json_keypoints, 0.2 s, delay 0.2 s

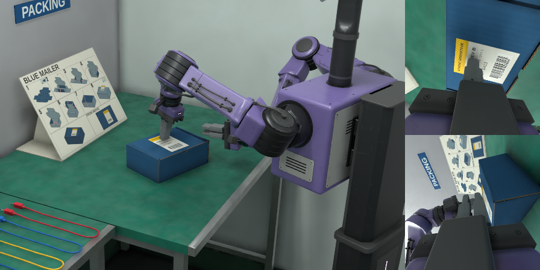R 507 16 120, 95 30 -7, -7 0 -100, 10. L 592 126 102, 18 0 -98, -98 0 -18, 0. Base. Camera -782 1396 929, 63 -66 -40, -71 -70 4
{"right": {"points": [392.9, -20.4, 128.4, 508.0, 16.2, 135.5, 505.9, 16.1, 105.4]}, "left": {"points": [570.3, 126.1, 220.1, 581.7, 126.0, 100.2, 601.4, 126.1, 103.8]}, "base": [0.0, 0.0, 0.000]}

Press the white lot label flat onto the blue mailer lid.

{"right": {"points": [427.2, -112.2, 134.5, 543.9, -76.5, 159.7, 539.1, -76.7, 92.7]}, "left": {"points": [560.9, 126.4, 217.9, 571.6, 126.3, 98.0, 591.3, 126.4, 101.4]}, "base": [-0.1, 0.0, 0.000]}
